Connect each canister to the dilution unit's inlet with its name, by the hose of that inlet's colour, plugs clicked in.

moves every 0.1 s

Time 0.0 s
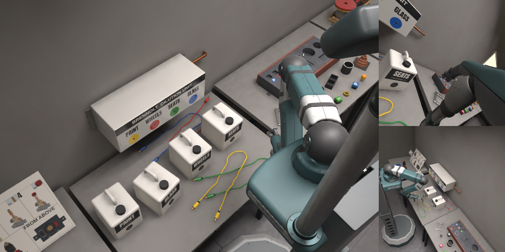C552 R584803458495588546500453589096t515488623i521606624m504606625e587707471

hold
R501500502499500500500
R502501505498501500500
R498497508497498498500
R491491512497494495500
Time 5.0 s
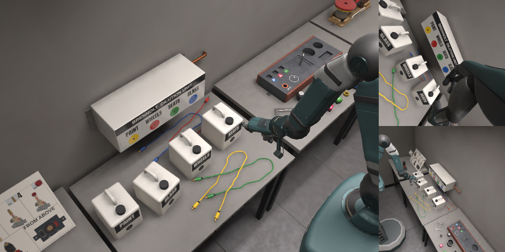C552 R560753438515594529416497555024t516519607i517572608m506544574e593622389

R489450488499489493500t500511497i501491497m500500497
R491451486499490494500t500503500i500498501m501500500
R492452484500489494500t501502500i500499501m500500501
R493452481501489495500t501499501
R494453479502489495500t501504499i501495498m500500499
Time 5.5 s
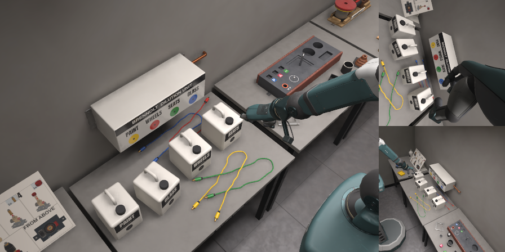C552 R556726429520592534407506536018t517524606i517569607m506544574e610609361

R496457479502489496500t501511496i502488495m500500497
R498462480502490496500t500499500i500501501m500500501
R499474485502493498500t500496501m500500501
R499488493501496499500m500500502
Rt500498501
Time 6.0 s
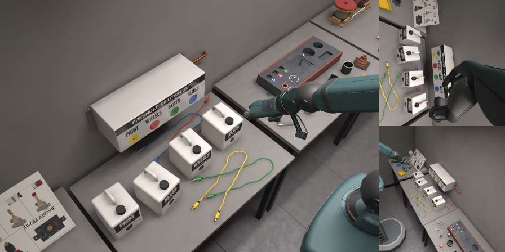C552 R556712421519590540403510523016t517525606i517568608m506543574e623609345

hold
hold
hold
hold
R500504500e500503500
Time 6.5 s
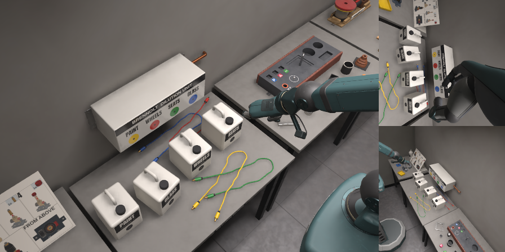C552 R555712422519590540403510523017t517524607i517569608m506543574e623609346

R500510500e500509500
R500515500e500516500
R500520500e499519501
R500525500e497520503
R500525500e497520503
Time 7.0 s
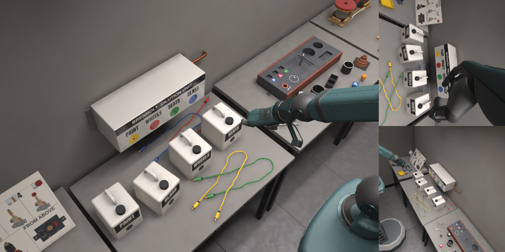C552 R555723422519590540403510523017t517524607i517569608m506543574e622617346

R500520501e500520500
R500519500e501520499
R500519500e500520500
R500520500e500520500
R500520500e500520500
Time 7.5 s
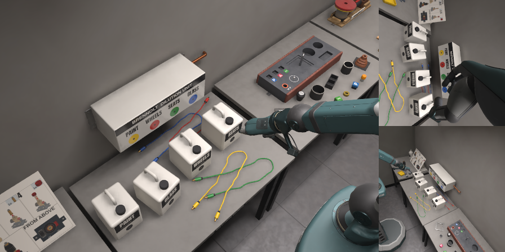C552 R555734422519590540403510523017t517524607i517569608m506543574e622628347

R500520500e500520500
R500520500e500520500
R500520500e500520500
R500520500e500520500
R500519500e500520500
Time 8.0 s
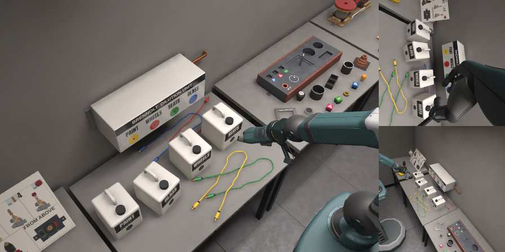C552 R555744422519590540403510523017t517524607i517569608m506543574e622639347

R500518500e501520499
R500516500e502520498
R500511500e504518496
R500505500e503510497
hold
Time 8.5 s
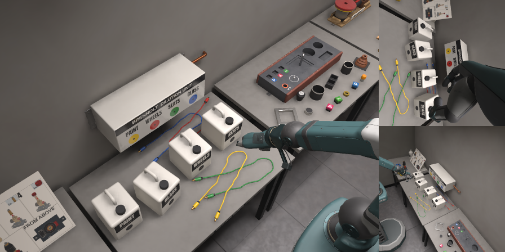C552 R555751421519590540403510523017t517524607i517569608m506543574e623648345

hold
hold
hold
B500500499
B504500493
B510500481
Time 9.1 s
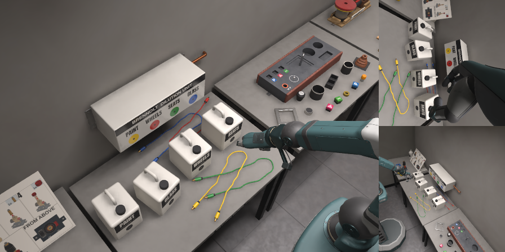C552 R556751422519590540403510524017t517524607i517569608m506543574e623648346

R499500502 B518499466
R499501503 B525499453
B530498443
B535498434
R501500501500501500500 B538497429
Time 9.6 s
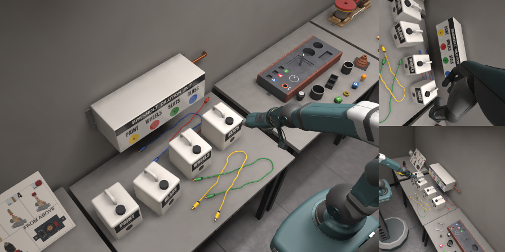C552 R562751445526590536409510541017t517524607i517569608m506543574e615648358

B539497426
B539497427
R501500500500500500500 B538497431
B535498437
B530498445
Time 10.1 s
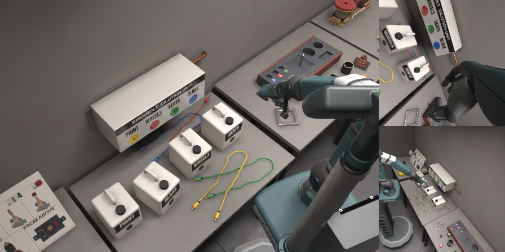C552 R578751473534590528423510562017t517524607i517569608m506543574e607648377

R500500499 B524499456
B517499469
R500499498 B509499483
hold
R500499498
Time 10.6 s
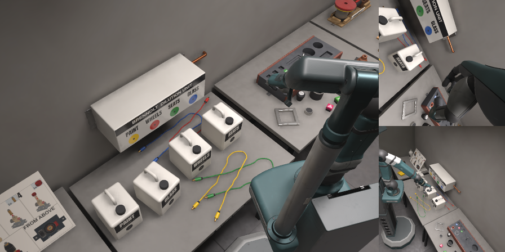C552 R588751486537590523431510571017t517524607i517569608m506543574e605648385

hold
hold
hold
hold
hold
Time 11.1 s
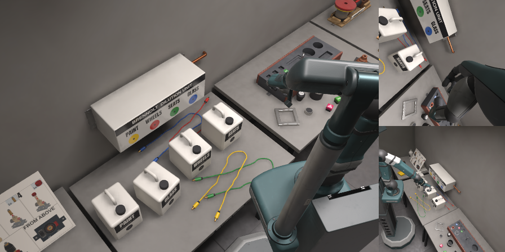C552 R588751485537590523431510571017t517524607i517569608m506543574e605648384

R493514502498502502500 B500500500
R485529504496503505500
R479538504495504506500
R476542501495504506500
R475544497495503506500
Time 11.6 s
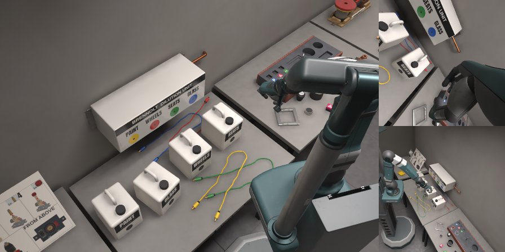C552 R580766486531594515434510575017t517524607i517569608m506543574e601648401

R474544495495503506500
R473544493496503506500
R474543491497503507500
R475543487497504507500
R475542485497503507500
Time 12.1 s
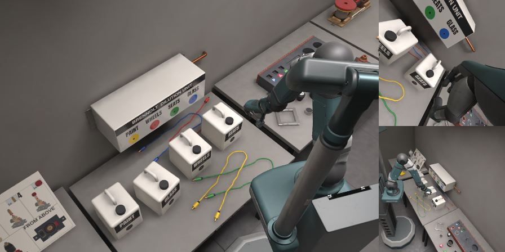C552 R566791482520598506438508578017t517524607i517569608m506543574e590656425

R475541482497503507500
R476540479497503507500
R477539476498503507500
R477538474499502508500
R476536472499502509500
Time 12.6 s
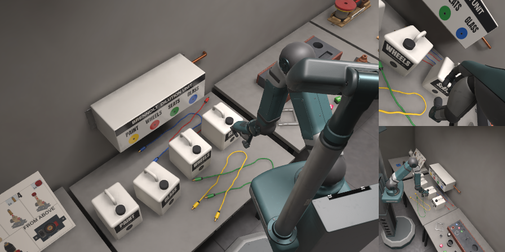C552 R553813470508600500441504581017t517524607i517569608m506543574e573671442

R476535470499501509500
R477534468499500509500
R478533466499500510500
R481532464498499510500
R484531462498499510500
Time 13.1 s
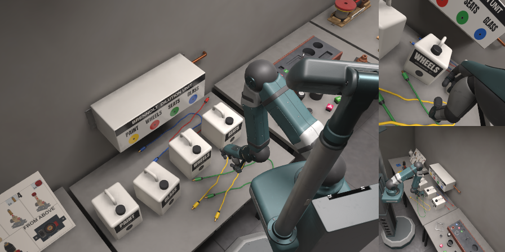C552 R541831453490600498442496581017t517524607i517569608m506543574e552695448

R489531460498498510500
R494530459498498509500
R498530458497497509500
R501530458496497508500
R503530459496496507500
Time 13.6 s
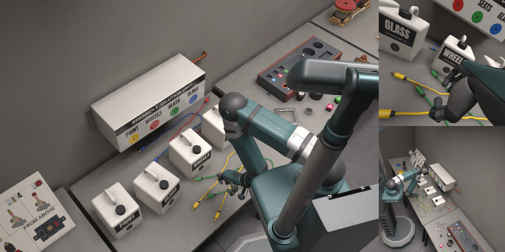C552 R538846433475597493440490579017t517524607i517569608m506543574e535725441

R503530460496494506500
R499529466497493504500
R495526474497493503500
R496515485
R498504495
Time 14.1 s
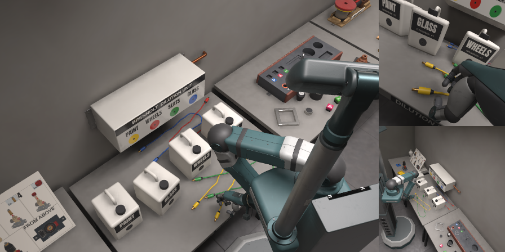C552 R537862415469594484432490573017t517524607i517569608m506543574e527746428

hold
R500500500
R499501499500499500500t500502500i500499500
R490507496500497500500t500504499i500496499m500500499
R482513493500494500500t500503500i500497500m499500500
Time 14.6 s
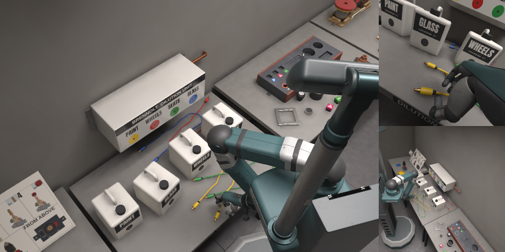C552 R535863414469593483431490571015t517526606i517568608m506543574e526746426

R484518493500495500500t500505498i501495498m500500499
R491519495500497500500t500501500i500499500m500500501
R496512498t500502499i501496499m500500499
Rt500498501i500502501m500500501
hold
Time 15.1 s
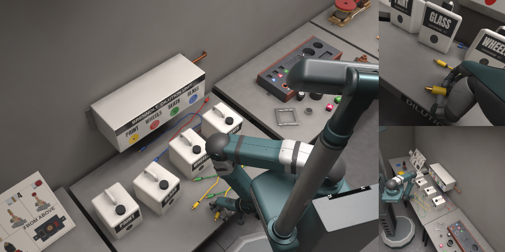C552 R531870411470593482427490568009t517529605i518564607m506543574e525750421

Ri499502501
Rt500498501
hold
R501501501
R502502502500501500500t500503501i501495500
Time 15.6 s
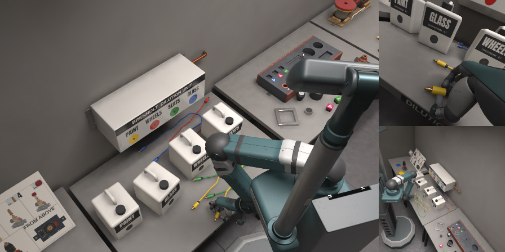C552 R531870412470594482427490568011t518528606i517566608m506543575e525750421

Rt500504501
Ri501495500
Ri501495500
Rt499503498i501495497m500500499
Rt500511494i502487492m500500497
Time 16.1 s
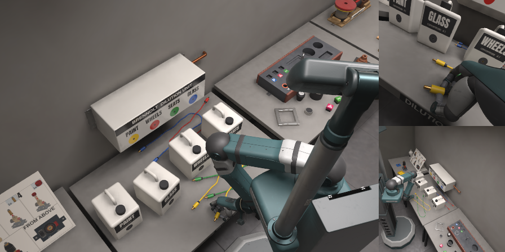C552 R531870412470594482428490568006t519531606i519560608m506543575e526750422

Rt501519489i503482487
Rt502520489i504482488m500500497
Rt502521488i504481489m500500497
Rt501517492i503484493m500500497
Rt500513494i502488495m500500497
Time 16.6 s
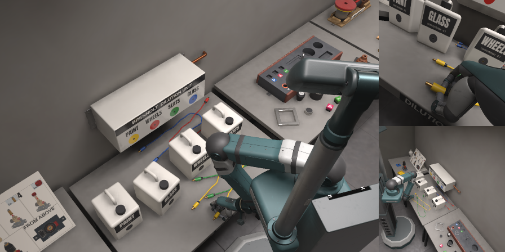C552 R531870412470594482428490568002t519534605i518559607m506543570e526750422

Rt500509496i502490496m500500497
Rt500512494i503487493m500500497
R500498501t500515491i503484490m500500497
R498486501497503499500t501518490i502482488m500500497
R495476501493506498500t502517490i499483489
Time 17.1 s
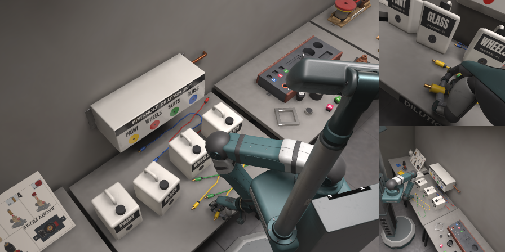C552 R531868412470593480429492570002t518534606i521559608m506543565e525747422

R489478500489508497500t502513493i500487492m500501497
R483485498487510496500t501508495i501491495
R480491496486510495500
R478492494486510495500i499490495m500501500
R476490491486511496500t501510495i501489494
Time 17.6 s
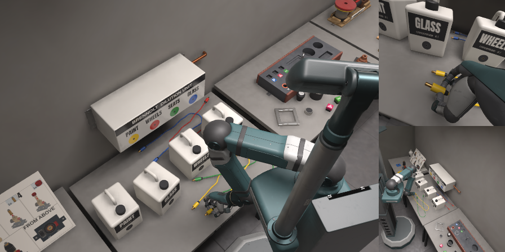C552 R522860410472589464442514580003t519534605i519559608m506545562e523729419

R473486487486511497500t501508496i501490495
R470482483486511498500
R468480480486512499500i502490495
R468481477486512499500t500510495i502489494
R467485476487512500500t500509496i502490495
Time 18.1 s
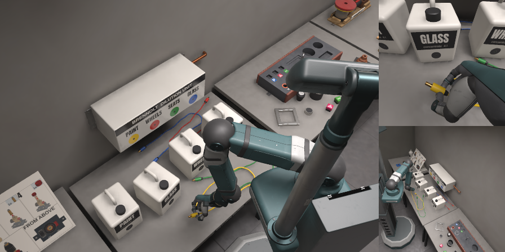C552 R505850400465578448462539584004t519534606i518559608m506545562e522713406

R468492478487513500500t501511495i503488494
R469498480488513499500t501510495i502489494
R469502483488514499500
R469505485489514499500
R469505487489514499500
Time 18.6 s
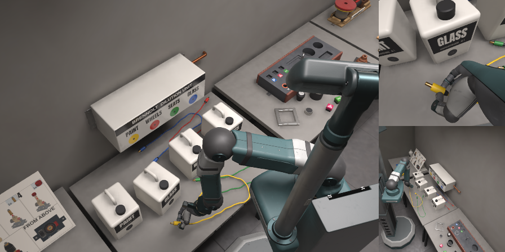C552 R487849389451566443484558580004t519534606i518559608m506545562e521711396

R470503489490515498500t501509496i502490495
R470501490490515497500
R469500491490515498500
R470499493491515498500
R471499493491516497500
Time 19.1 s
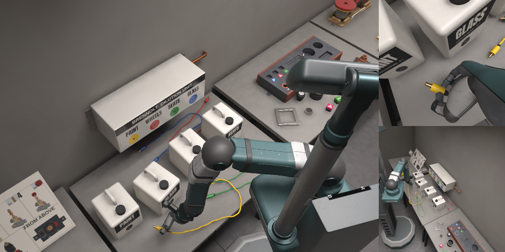C552 R470849384438558447508572569004t519534606i518559608m506545562e520713390

R473501492491516497500
R475504490491516497500
R477508489492516496500
R478510489492515496500
R480514490492516496500
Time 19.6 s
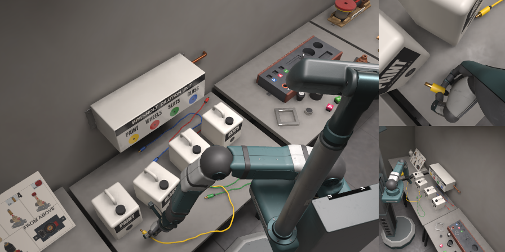C552 R455852379427555459532580550004t519534606i518559608m506545562e519719386

R480516492493515497500
R480517499495513498500
R482515504496510498500
R490508504498506499500t500510495i502489494
Rt500509496i502490495
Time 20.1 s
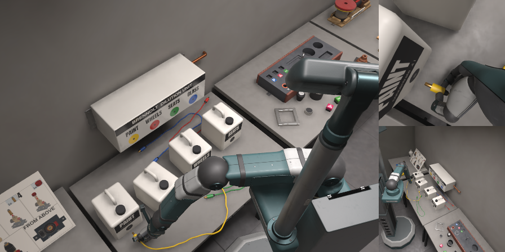C552 R446860379422555470545582535004t519534606i518559608m506545562e518731384

hold
hold
R497500504499503500500
R494499507498506500500
R492499509498506500500
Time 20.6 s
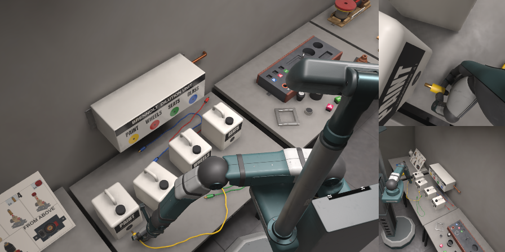C552 R445860380421554473546583532004t519533606i519559608m506545562e518731385

R492499510499505501500
R495499506499503501500
hold
hold
hold
R500500501
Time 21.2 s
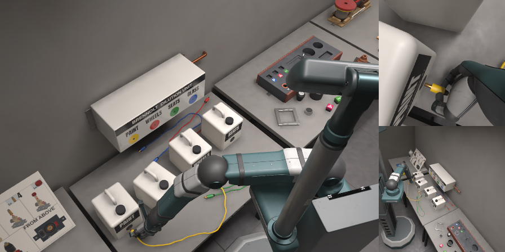C552 R442860383419553476547584528004t519533606i519559608m506545562e518732387

R500500503
R499500504500501500500
R498500504
R497500504
R496500504500501500500
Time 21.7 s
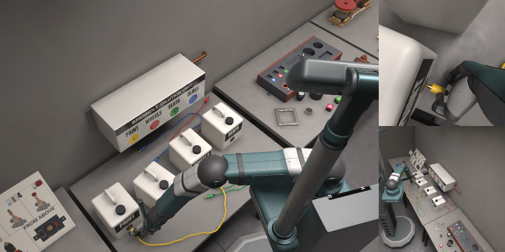C552 R442860384419554477547584528004t518534606i519559608m506545562e518733387

R496500504t502511494i502488493
R500500500500500500500t504514492i503485491
Rt504515491i503484490
hold
Ri503485491
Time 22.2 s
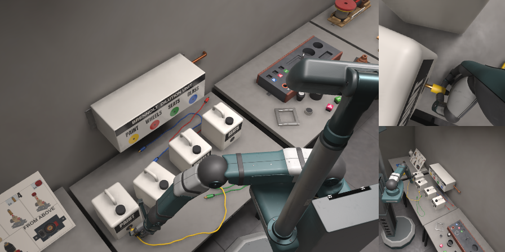C552 R442860384419554477547584528003t518534606i519559607m506545562e518733387

hold
hold
Rt503516491i502484491
Rt504518490i503483490
R499498501t504520488i503481488
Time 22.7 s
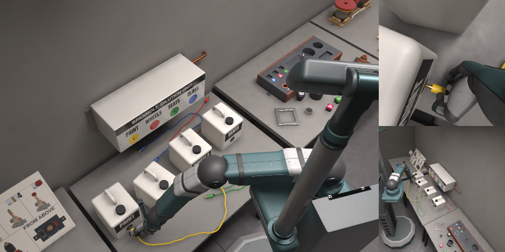C552 R442860384419554477547584528003t518534606i519559607m506545562e518733387

R501498499t504521487
R502499498i504481488
hold
Rt502516491i503484491
Rt501512494i502487494m500501499
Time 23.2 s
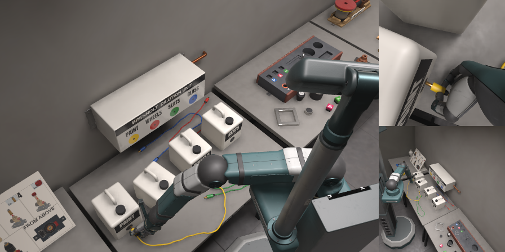C552 R442860384419554477547584528003t520534605i519559607m506545562e518733387

R500500499t501508496i501491496
hold
Rm500499500
R500499499
R500497499500499500500
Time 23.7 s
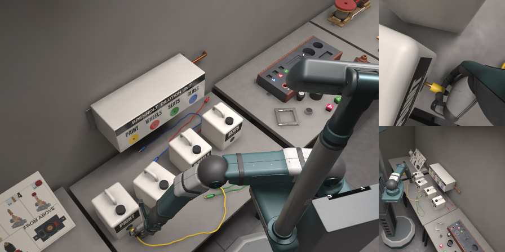C552 R442860384419554477547584528004t520534606i518559608m506545562e518733387

R499497500
R498498502500500500500
R497499504500501500500
R496500504
R496499504500501500500t501510495i502489494m500500501
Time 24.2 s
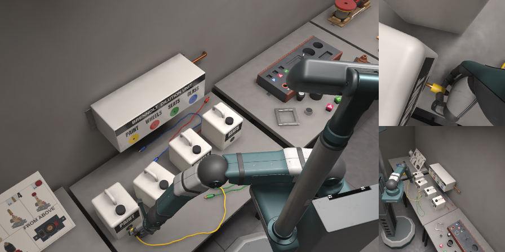C552 R441859384419554476547583528004t519534605i518560608m506545562e518732387

R500499500500500500500t502513493i503486492
hold
R500500499
hold
hold
hold
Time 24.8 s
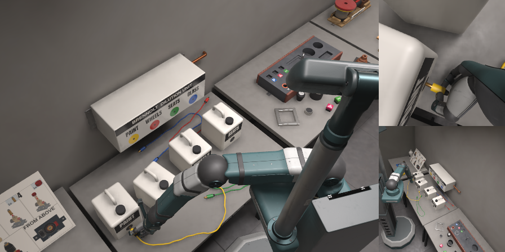C552 R442859384419554476547583528003t519534605i518559608m506545563e518732387

R500499499t502515492i503484491
R501499497t503517490i504482489
R502500498t502517491i503483490
R501500499500500500500t501513494i503487493m500500499
Rt500509496i502491495
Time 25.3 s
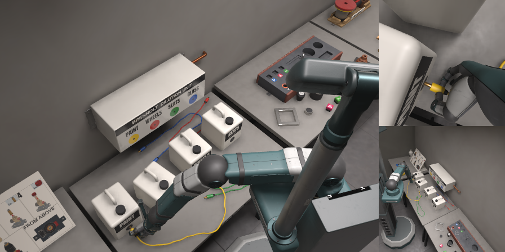C552 R442859383419554476547583528003t520534606i522559608m506545562e518732387

Rt500509496
Rt502509495i495490494
hold
Ri501491495m500500501
hold
